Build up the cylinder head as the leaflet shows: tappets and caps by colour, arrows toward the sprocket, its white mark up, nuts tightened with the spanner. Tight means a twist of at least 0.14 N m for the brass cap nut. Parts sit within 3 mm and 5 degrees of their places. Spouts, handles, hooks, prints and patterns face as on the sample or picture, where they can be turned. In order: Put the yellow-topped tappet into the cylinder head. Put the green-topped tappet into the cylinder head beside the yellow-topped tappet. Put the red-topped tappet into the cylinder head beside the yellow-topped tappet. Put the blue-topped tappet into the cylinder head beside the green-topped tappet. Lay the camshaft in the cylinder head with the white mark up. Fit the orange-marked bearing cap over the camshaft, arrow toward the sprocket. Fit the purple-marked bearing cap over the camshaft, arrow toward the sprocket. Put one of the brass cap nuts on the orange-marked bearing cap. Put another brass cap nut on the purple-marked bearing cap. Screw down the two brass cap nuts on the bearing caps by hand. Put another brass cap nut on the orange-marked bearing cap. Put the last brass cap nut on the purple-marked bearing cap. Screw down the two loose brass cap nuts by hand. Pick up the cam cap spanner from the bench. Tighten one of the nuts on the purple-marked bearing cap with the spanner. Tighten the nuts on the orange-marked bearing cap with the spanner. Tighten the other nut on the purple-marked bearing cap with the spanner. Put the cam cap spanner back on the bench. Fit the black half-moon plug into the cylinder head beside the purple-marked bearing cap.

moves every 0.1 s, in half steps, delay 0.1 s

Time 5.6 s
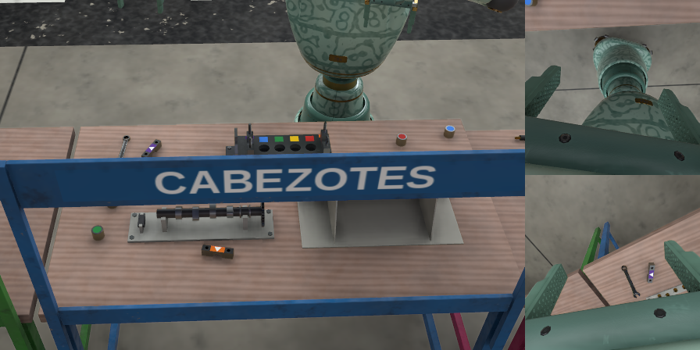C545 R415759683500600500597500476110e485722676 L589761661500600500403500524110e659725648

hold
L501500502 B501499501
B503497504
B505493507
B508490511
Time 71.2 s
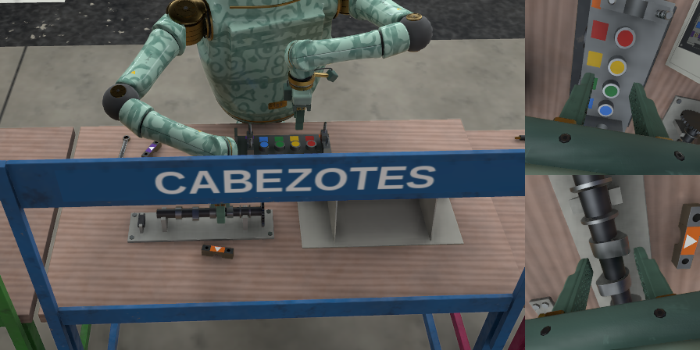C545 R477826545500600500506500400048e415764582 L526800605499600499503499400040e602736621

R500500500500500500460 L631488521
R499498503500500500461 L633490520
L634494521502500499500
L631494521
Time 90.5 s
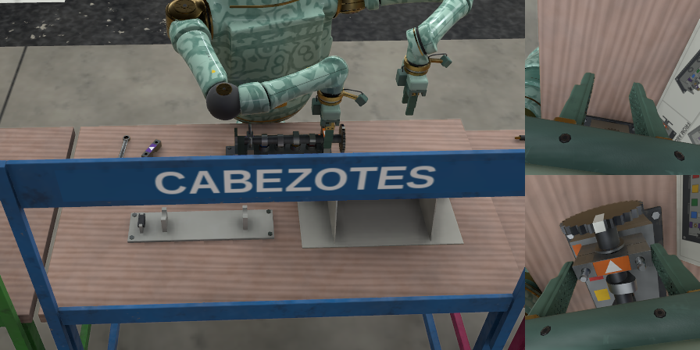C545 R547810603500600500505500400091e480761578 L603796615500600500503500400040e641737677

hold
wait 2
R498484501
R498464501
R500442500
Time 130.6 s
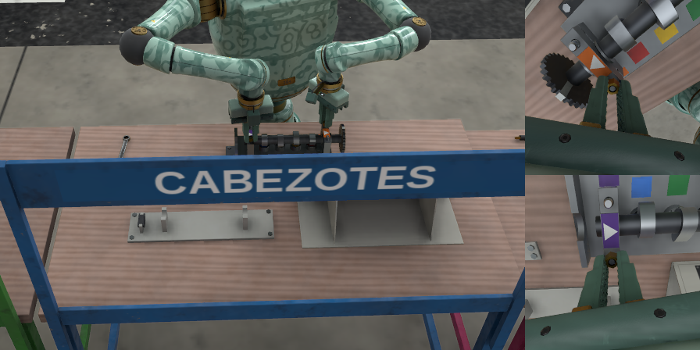C545 R495805593500600500597500523012e425739606 L545806610500600500438500578012e607758650

R498498501500578500500 L498498501500578500500
R499500503500608500500 L498498501500608500500
R501500502498618501500 L498498501500620500500
R501500502499620503500 L498498501498620501500
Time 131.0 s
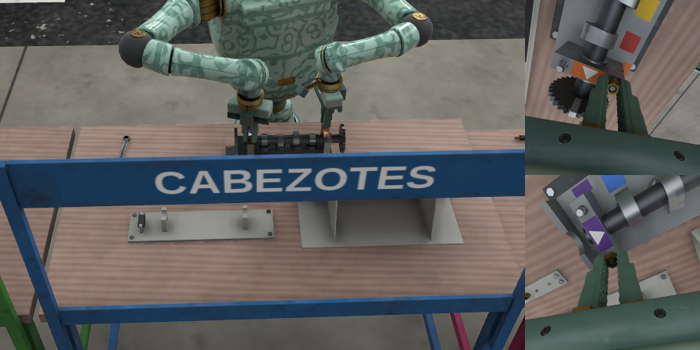C545 R495805593500600500594500466012e424741606 L545806610500600500490500600012e607754650

R503500501499620503500 L498498501498620501500
R503500501501622502500 L498498501500620500500
R504500499498618501500 L497498502501618502500
R504500499498620501500 L497498502501622502500
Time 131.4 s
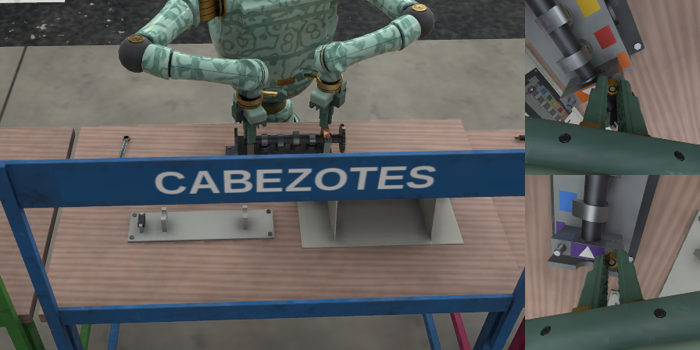C545 R494805593500600500545501410012e424745606 L545806610500600500562500579012e608748649

R504500499498618501500 L497498502501620502500
R505500497498620501500 L497498502501620502500
R505500497498620501500 L498498504501620502500
R504500495498620501500 L499496503501622502500
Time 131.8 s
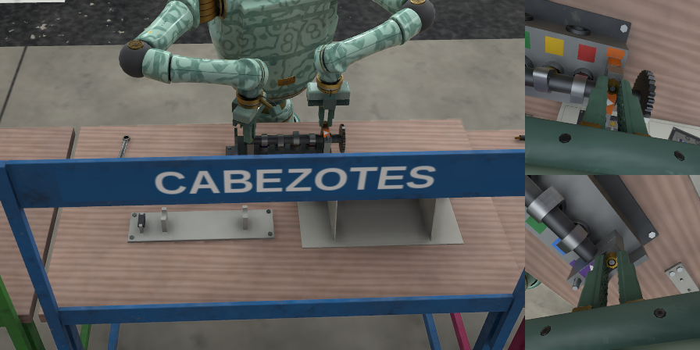C545 R494805594500600501450501413012e424749606 L545807610500600500600500492012e607742649

R504500495498620501500 L499496503501620502500
R503500493497620502500 L499496503501618502500
R503500493498620504500 L499496503501620502500
R502500492498618504500 L499496503501618502500
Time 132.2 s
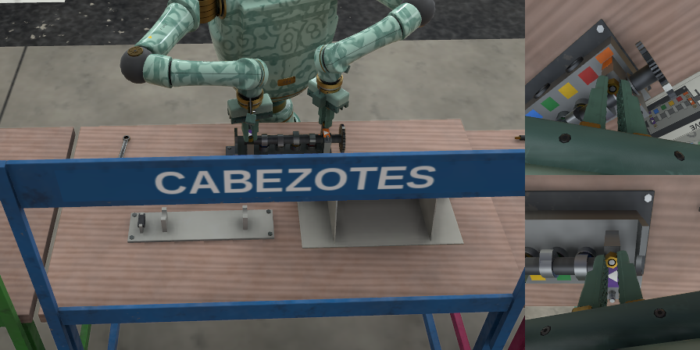C545 R495805594500600501402501483012e424754606 L545807610500600500557500418012e606738650

R500500493498618504500 L499496503501618502500
R500500493498622504500 L499496503500620500500
R498500494498622504500 L498496501500620500500
R498500494498620504500 L498496501500620500500
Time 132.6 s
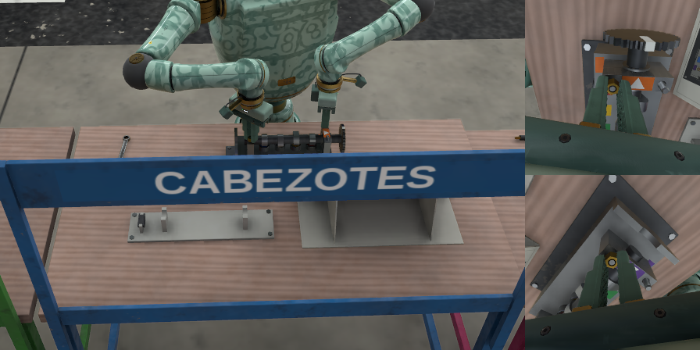C545 R495805594501600501423500564012e424759607 L545807610500600500475500403012e605734650

R497500495498618504500 L498496501500620500500
R497500495499620506500 L500496500500618500500
R496500498499620506500 L500496500500618500500
R496500498499590503500 L500496500500590500500
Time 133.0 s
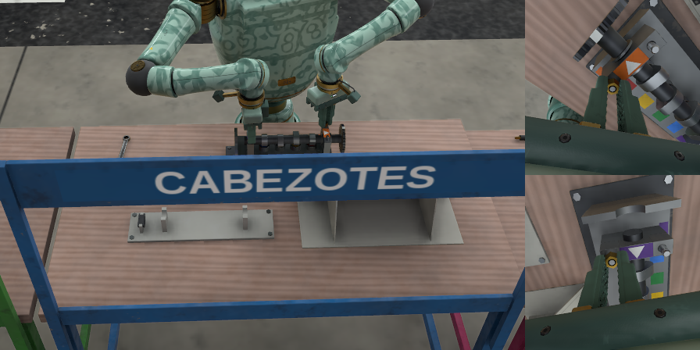C545 R496805594501600500488500599012e425765607 L545807611500600500415500447012e604731650

R496500498499542503500 L498496501500542500500
L498496501500510500500
hold
R496500501
hold
R496500501501500502500
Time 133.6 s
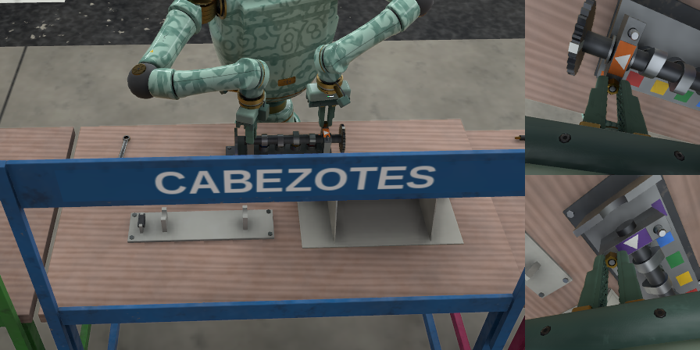C545 R496805593501600500529500596012e426767607 L546807611500600500401500485012e603730650

L496494501
hold
L496492501
hold
hold
R498498501500500500500 L498498501
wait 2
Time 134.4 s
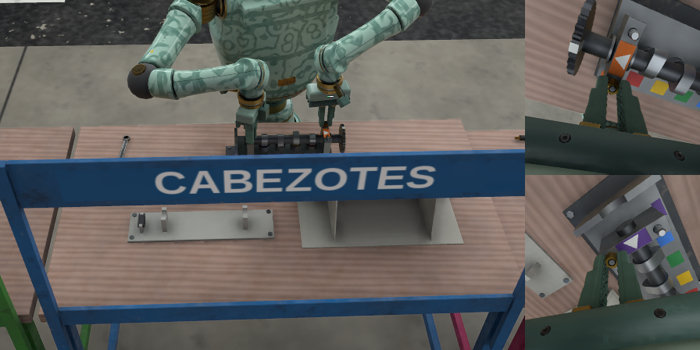C545 R496805593501600500530500595012e426767608 L546807611500600500401500485012e603730650

hold
R498498501500500500500
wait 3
R498498501500500500508 L498498501500500500510
L498498501500500500508
hold
R501500502 L501500502
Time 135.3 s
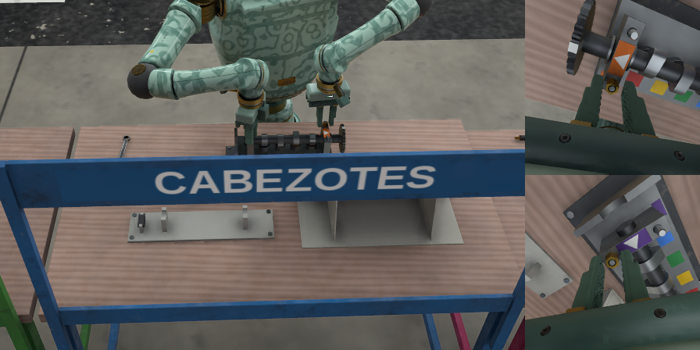C545 R495805593501600500530500595020e426767608 L545807611500600500401500485022e603730650

R501500502500498500500 L501500502500498500500
R498500501501464502500 L500498500500466500500
R497500499500416500500 L497494499500420500500
R497500499499388498500 L498494501500390500500
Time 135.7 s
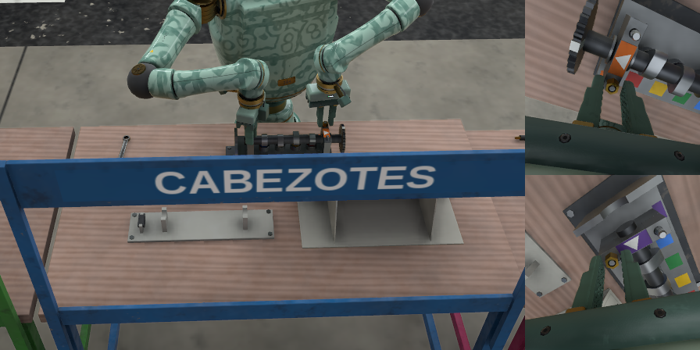C545 R495805593500600500520500598020e426767607 L545807611500600500403500476020e604730650

R498498501499380498500 L498496501500380500500
R500498500500380500500 L498500501500380500500
R500498500502380499500 L501500502500380500500
R500498500501382497500 L501500502500380500500
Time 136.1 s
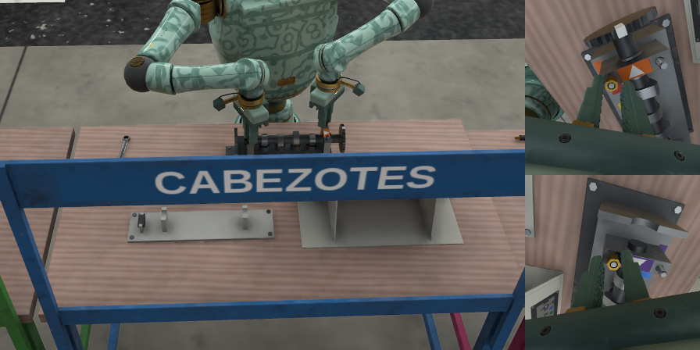C545 R495805593500600500441500580020e425760607 L545806610500600500452500412020e604732650

R500498500501380497500 L500498500500380500500
R498498501501380497500 L499500503500380500500
R498500501501382497500 L500500500500382500500
R501500502499382498500 L498500501500382500500e506526498
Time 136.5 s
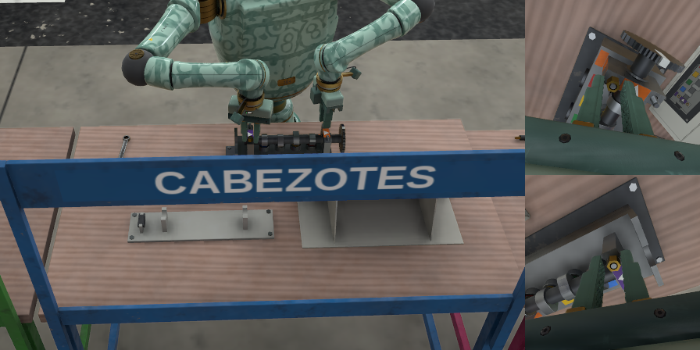C545 R495805593500600500400500506020e424755606 L545806610500600500537500407020e605735650

R501498502499382498500 L501498502502380499500
R500498500501380497500 L501498502500380500500
R498498501502380499500 L500500500500380500500
R498498501502380499500 L498500501500380500500
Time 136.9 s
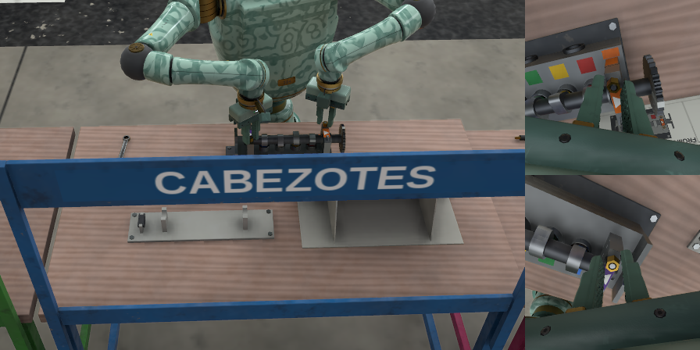C545 R495805593500600500431500428020e424751606 L545806610499600500595501468020e607739650

R500498500501380497500 L501500502502380499500
R501500502501382497500 L501500502502382499500
R499500503499382498500 L500500500499382498500
R500498500499380498500 L498498501499382498500
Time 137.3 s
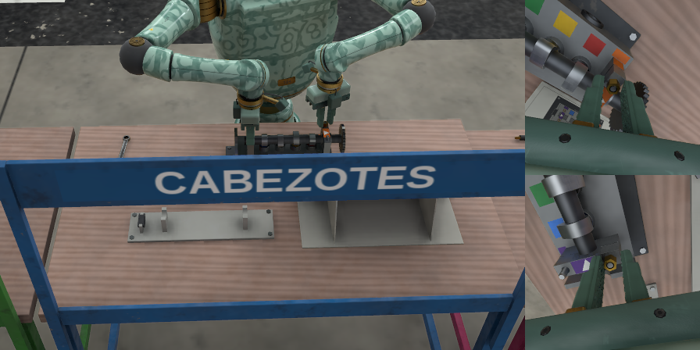C545 R495806593500600500511500401020e424746606 L545806610499600500585500552020e607744650

R500498500502380499500 L499500503502380499500
R500498500502382499500 L501500502500380500500
R500498500501380497500 L501500502500380500500
R499498503499380498500 L499500503500380500500
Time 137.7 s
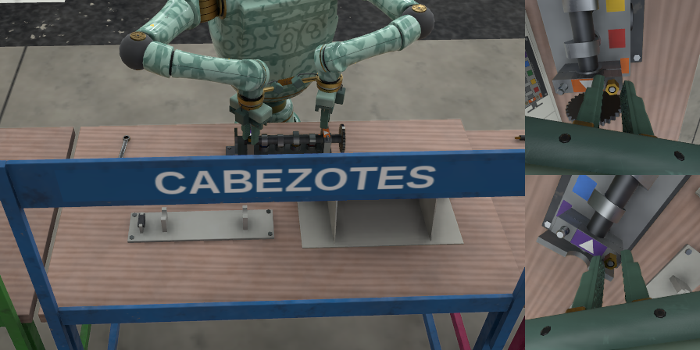C545 R495805593500600500583500444020e425742606 L545806610500600500515500599020e607748649

R499498503499384498500 L498500501502384499500
R500500500500414500500 L500500500502416499500e494526499
R500500500500462500489 L500500500500462500489
R500498500500492500500
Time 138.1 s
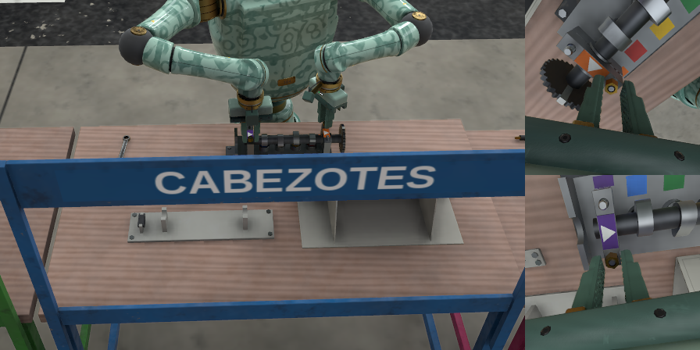C545 R495805593500600500598500519020e425739606 L545806610500600500441500581020e607754649

hold
L499498503
R498498501500502500500 L499498503500502500500
R498498501500534500500 L499498503500536500500
R498498501501582502500 L499498503500582500500
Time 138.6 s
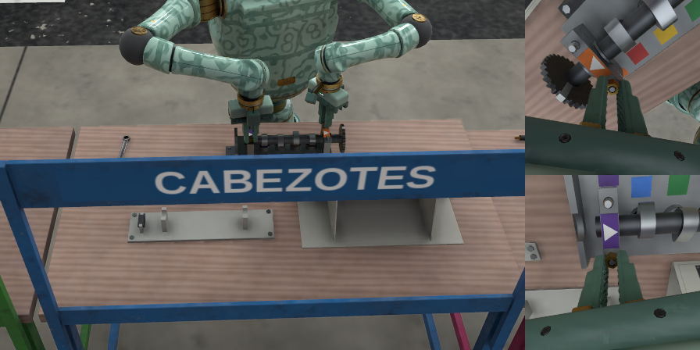C545 R495806593500600500597500523012e425739606 L545806610500600500438500578012e607755650

R499498503501612502500 L499498503500612500500
R501498502499618503500 L499498503500618500500
R501498502499618503500 L498498501498618501500
R503498501499620503500 L498498501498620501500
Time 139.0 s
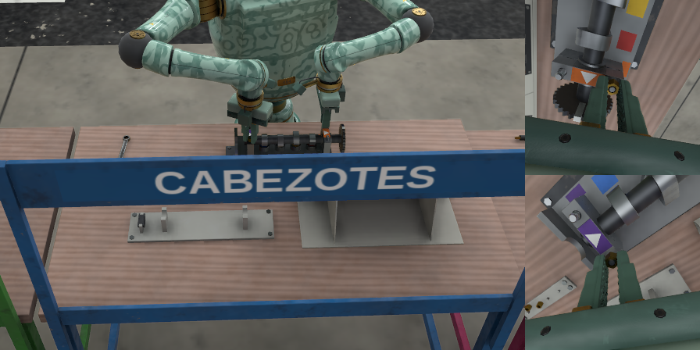C545 R495806593500600500589500454012e424742606 L545806610500600500504500600012e607750649

R503498501498620501500 L498498501500620500500
R504498499498620501500 L498498501501620502500
R504498499498620501500 L498498501499620503500
R506498498498618501500 L497498499499620503500
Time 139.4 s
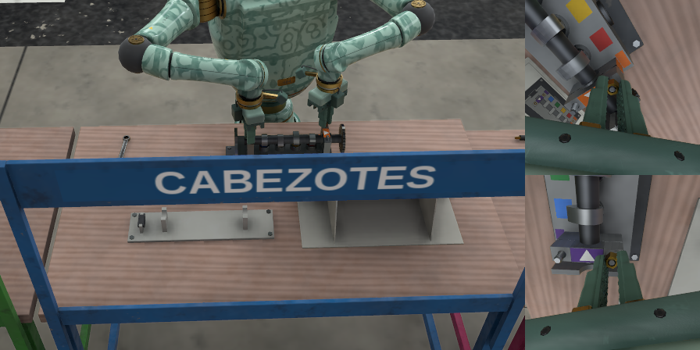C545 R494806594500600500521500402012e424746606 L545806611500600500579500561012e607744649

R505498497498620501500 L497498499501620502500
R505500497498618501500 L497496499501618502500
R504500495498620501500 L496496501501620502500
R504500495498618501500 L496496501501620502500
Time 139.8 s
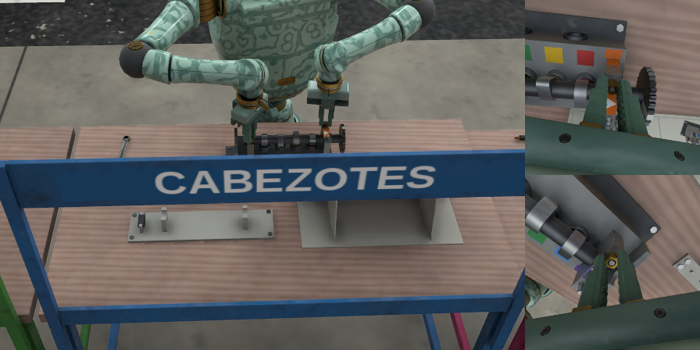C545 R495806594500600501439500421012e424750606 L545806611500600500598500479012e606739650

R503500493498620501500 L496496501501622502500
R503500493497620502500 L496496501501620502500
R503500493498620504500 L496496501501620502500
R502500492498620504500 L496496501501620502500
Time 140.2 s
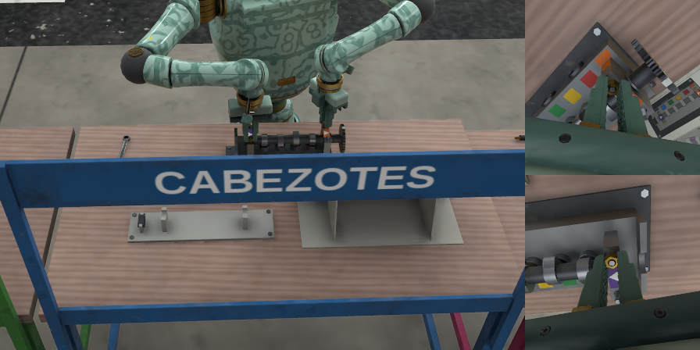C545 R495806594500600501400500495012e424755607 L546807611500600500547500412012e605735650

R500500493497622502500 L494496502501622502500
R498500494497618502500 L494496502501618502500
R498500494498618504500 L494496502501618502500
R497500495498620504500 L494496502501620502500
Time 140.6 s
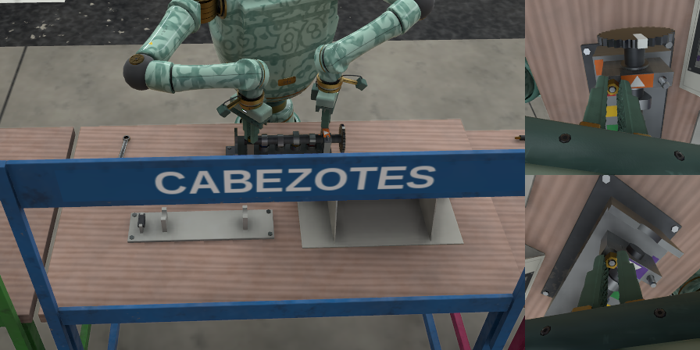C545 R495806594501600501432500573012e424761607 L546807610501600500463500407012e604732650

R497500495498620504500 L494496502501620502500
R498500497501620504500 L495496503501620502500
R496500498499584503500 L495496503501586502500
R496500498499538503500
